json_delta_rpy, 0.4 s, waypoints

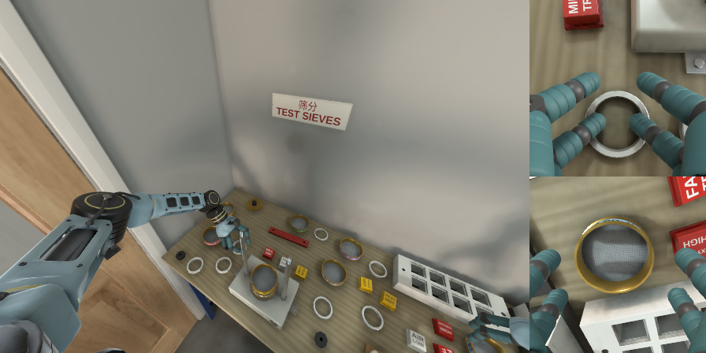R 360 -512 72, 0 -1 -100, 51 86 0, 86, tips 19 -51 131, 19 51 131, -19 51 131, -19 -51 131. L 482 206 27, -17 -59 -79, -96 28 0, 27, tips 19 22 131, 19 -21 131, -19 -18 129, -19 18 129. Base. Camera 136 21 661, 77 20 -61, 25 -97 0

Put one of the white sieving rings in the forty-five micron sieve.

{"right": {"position": {"x": 0.8, "y": 0.3, "z": -0.1}, "grip": 0.78, "thumb": {"thumb_x": 0.0, "thumb_y": -0.5, "thumb_z": -0.4}, "index": {"index_x": 0.0, "index_y": -0.1, "index_z": 0.4}, "middle": {"middle_x": 0.0, "middle_y": -0.1, "middle_z": 0.4}, "ring": {"ring_x": 0.0, "ring_y": -0.5, "ring_z": 0.4}}, "left": {"position": {"x": 0.0, "y": -0.1, "z": 34.8}, "rotation": {"roll": 0.9, "pitch": -0.1, "yaw": -1.2}, "thumb": {"thumb_x": 0.0, "thumb_y": 0.1, "thumb_z": 0.0}, "index": {"index_x": 0.0, "index_y": -0.3, "index_z": -0.1}, "middle": {"middle_x": 0.0, "middle_y": -14.8, "middle_z": 3.6}, "ring": {"ring_x": 0.0, "ring_y": 14.8, "ring_z": 3.0}}, "base": {"forward": 0.0, "left": 0.1, "turn_left": 0.0}}
